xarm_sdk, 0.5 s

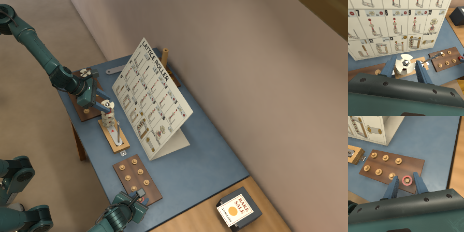R 536 -391 42, 61 35 -71, 50 -87 0, 40. L 567 -31 160, 64 -31 -71, -44 -90 0, 51. Base. Camera 310 -730 1131, 39 45 -81, 85 -50 13
right.set_servo_cartesian([536.3, -390.8, 42.2, 179.9, -44.9, 29.9])
right.set_gripper_position(306)
left.set_servo_cartesian([567.1, -30.9, 160.0, -179.6, -45.0, -26.2])
left.set_gripper_position(391)
base.move(0.0, 0.0, 0.0)

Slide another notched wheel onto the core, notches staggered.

right.set_servo_cartesian([536.2, -390.6, 33.6, 179.9, -44.9, 29.9])
left.set_servo_cartesian([567.3, -30.6, 134.3, -179.9, -45.4, -30.3])
left.set_gripper_position(315)
